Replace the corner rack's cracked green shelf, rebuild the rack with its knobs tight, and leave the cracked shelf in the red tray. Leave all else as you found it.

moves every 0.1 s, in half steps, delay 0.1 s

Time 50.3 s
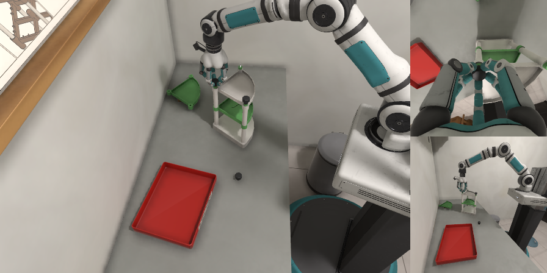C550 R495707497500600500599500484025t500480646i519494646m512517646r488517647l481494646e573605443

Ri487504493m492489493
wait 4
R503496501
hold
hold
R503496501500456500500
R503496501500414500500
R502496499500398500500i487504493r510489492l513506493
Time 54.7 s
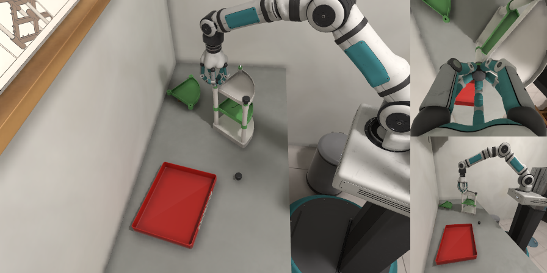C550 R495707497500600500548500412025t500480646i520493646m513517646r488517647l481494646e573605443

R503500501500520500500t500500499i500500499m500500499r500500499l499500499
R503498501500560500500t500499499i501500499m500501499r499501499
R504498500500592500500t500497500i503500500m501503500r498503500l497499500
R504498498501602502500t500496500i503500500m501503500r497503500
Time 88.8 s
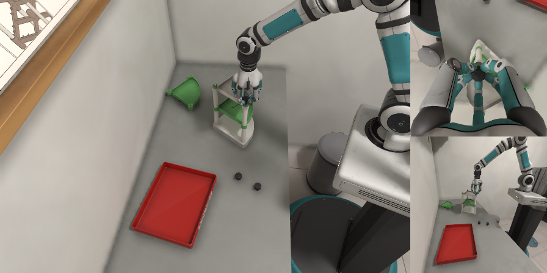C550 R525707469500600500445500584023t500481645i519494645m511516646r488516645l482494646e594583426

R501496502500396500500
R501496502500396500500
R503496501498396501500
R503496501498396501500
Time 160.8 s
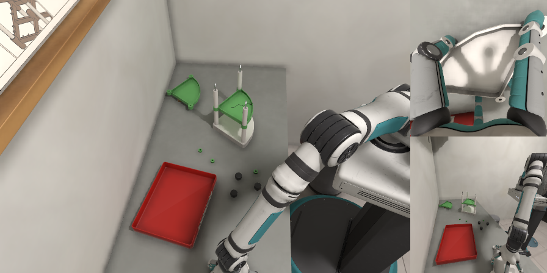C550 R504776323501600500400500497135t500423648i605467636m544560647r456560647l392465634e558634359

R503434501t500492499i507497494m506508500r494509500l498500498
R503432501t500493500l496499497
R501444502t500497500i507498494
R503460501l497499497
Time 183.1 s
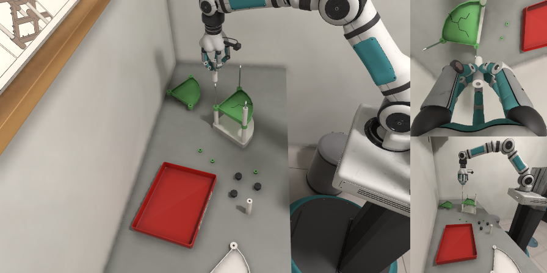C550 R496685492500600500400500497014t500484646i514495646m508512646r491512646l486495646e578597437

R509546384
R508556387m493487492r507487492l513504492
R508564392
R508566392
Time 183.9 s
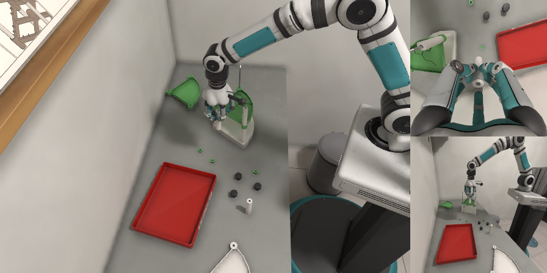C550 R498709445500600500400500497014t500484646i514495646m509512646r491512646l486495646e579590419

R509566393
R509566393
R509566393
R509566393
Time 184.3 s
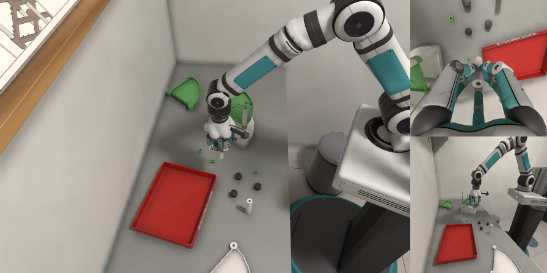C550 R499722424500600500400500498014t500484646i514495646m509512646r491512646l486495646e574593411

R508566394
R508566394
R508566394
R509566398
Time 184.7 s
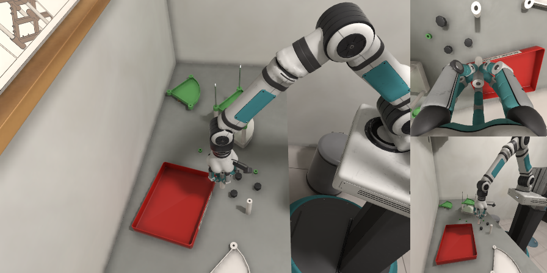C550 R500739397500600501400500497014t500484646i514495646m509512646r491512646l486495646e566599401

R507568415
R507566435
R505556461
R503544480
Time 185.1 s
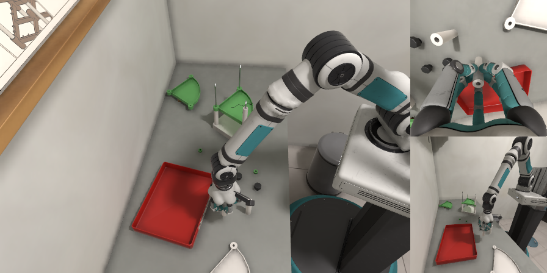C550 R501754379500600501400500497014t500484646i514495646m509512646r491512646l486495646e559609390

R502532495t500510494i487504493m494487492r506487492l513505492
R502522499
R503510501
hold
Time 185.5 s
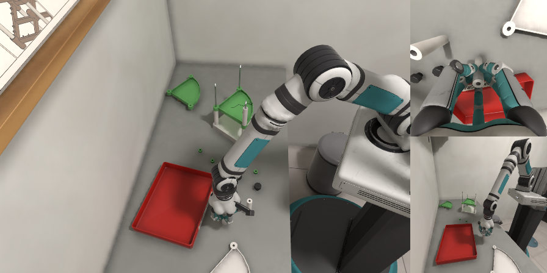C550 R500762376500600500400500497014t500484646i514495646m509511646r491512646l486495646e556614388

hold
R503498501
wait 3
R503500501t500509496i489504494m494490494r505489494l511504494
R503502501t500504499i495502498m498496498r502495498l505502498
Rt500499500i501500500m501500500r500501500l499500500
hold
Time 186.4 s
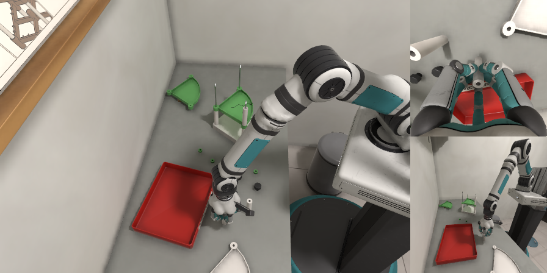C550 R500762376500600500400500497015t500484646i514495646m509512646r491512647l485495646e556614388

Rt500499499m500500499r500500499
Ri501500500m501501500r499500500l499500500
Rt500498500i502499500m501502500r498501500l498499500
R503496501t500493500i507498500m505506500r495506500l493498500
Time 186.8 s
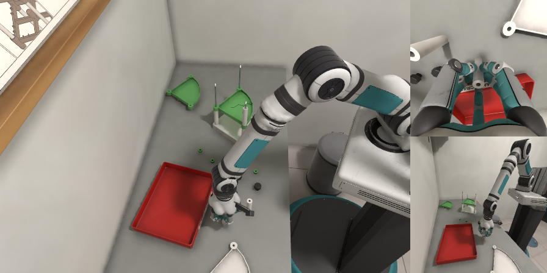C550 R500763376500600500400500497018t500482646i516494647m510513646r490513646l484495646e555614388

R503478501t500493501i507498500m504506500r495507500
R503458501t500496500
R503446501t500499500r499502500
R502446504
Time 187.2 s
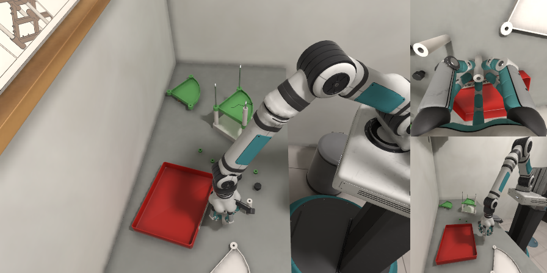C550 R501757376500600500400500497032t500476646i522492646m514519646r486520646l478493646e557611388

R504444512
R509438525
R515430553
R522426581
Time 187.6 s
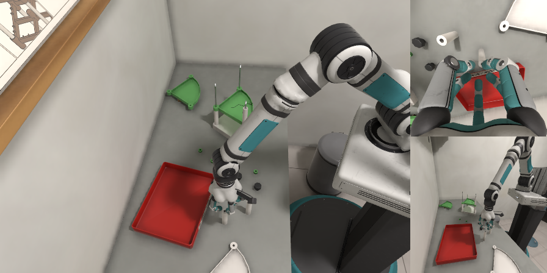C550 R501746378500600500400500497033t500476646i523492647m514519646r486520646l477493646e563603391

R526430597
R526436601
R527438603502500499500
R528438605
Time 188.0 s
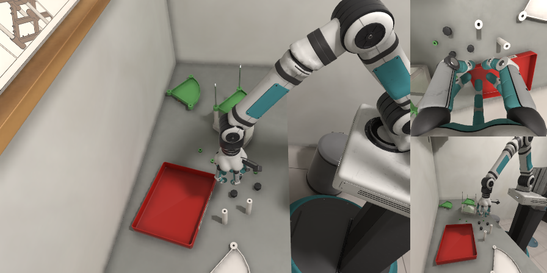C550 R506732398500600499400500497033t500476646i523492647m514519646r486520646l477493646e574592401

R528438605
R527438603
R527438603
R528438605
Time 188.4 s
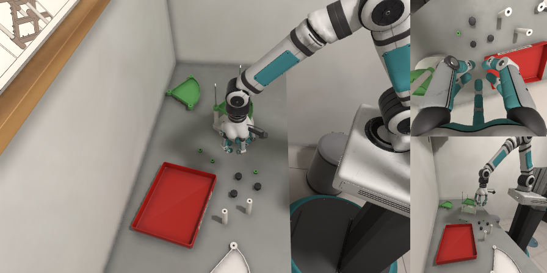C550 R513717423500600500400500497033t500476646i523492647m514519646r486520646l477493646e585585410

R527440608
R527444608
R527452608
R528460605
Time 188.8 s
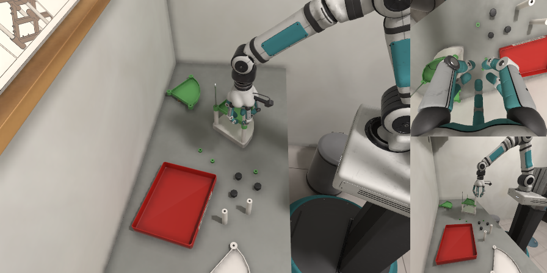C550 R519704446500600500400500497033t500476646i523492647m514519646r486520646l477493646e595581416

R525470595
R522480581
R517488561
R513492543
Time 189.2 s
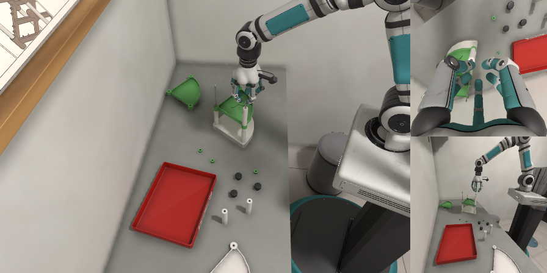C550 R524699465500600500400500497033t500476646i523492647m514519646r486520646l477493646e598581421

R507496521
hold
hold
hold
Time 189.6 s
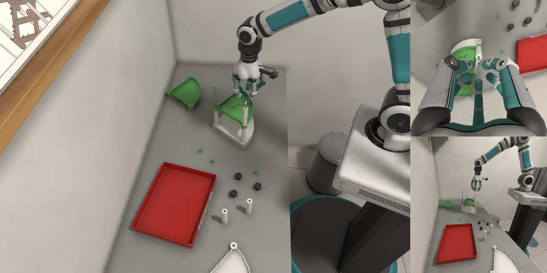C550 R525698469500600500400500497033t500476646i523492647m514519646r486520646l477493646e598581423

hold
R503498501
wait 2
R503526501
R503554501
R503568501
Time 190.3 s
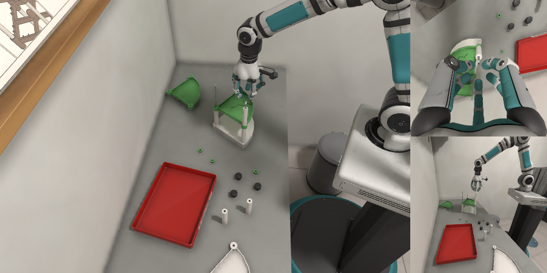C550 R525700469500600500400500497033t500476646i523492647m514519646r486520646l477493646e597582424

R503568501
R504570498
R504568498
R503558501
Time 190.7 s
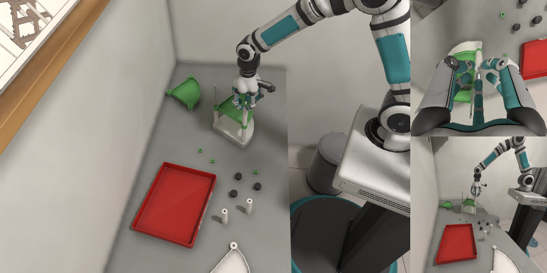C550 R525716469500600500400500497033t500476646i523492647m514519646r486519646l477493646e590586428

R503544501
R503522501
hold
hold
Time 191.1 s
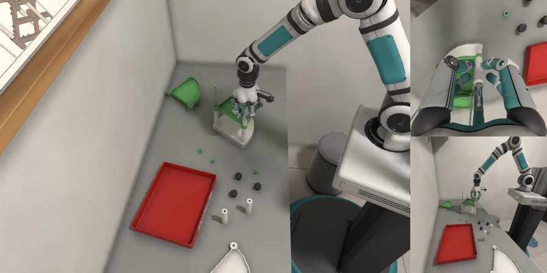C550 R525726469500600500400500497033t500476646i523492647m514519646r486519646l477493646e585590431

Ri499501500m499499500l501500500
Rt500504500i495502500m497496500r503496500l504501500
Rt500507500i492503500m495493500r505494500l507502500
Rt500510500i490503500m494492500r506492500l509503500
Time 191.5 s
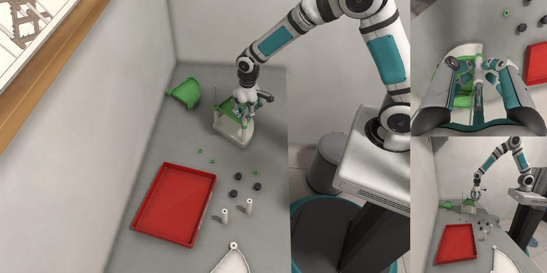C550 R525726469500600500400500497028t500478646i521493647m513518647r487518646l479493646e585590431

Rt500504500i495502500m497496500r503496500l504502500
Rt500504501i496501500m497497500r503496500l505502500
Rt500502499i495501497m497496497r502496498l503501498
Rt500506496i490503494m494491494r506492494l509503495
Rt500510493i485505490m491486490r509487490l514504491
hold
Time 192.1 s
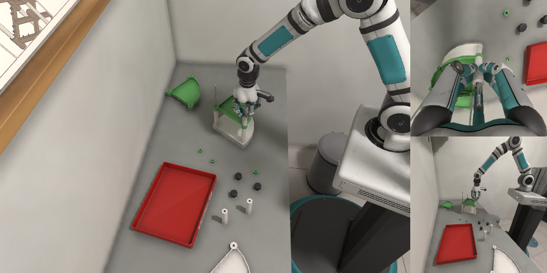C550 R525726469500600500400500497016t500484647i514495647m509512647r491513647l485495646e585590431

Rr508489492
Rm492488492l513505492
hold
hold
R502466499
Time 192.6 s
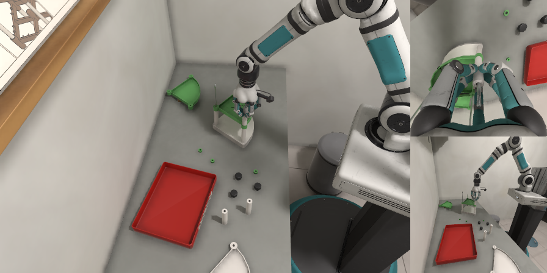C550 R525726469500600500400500497014t500484646i514495646m508512646r492512646l486495646e585590431

R502432499
R503416501
R503418501
R503418501
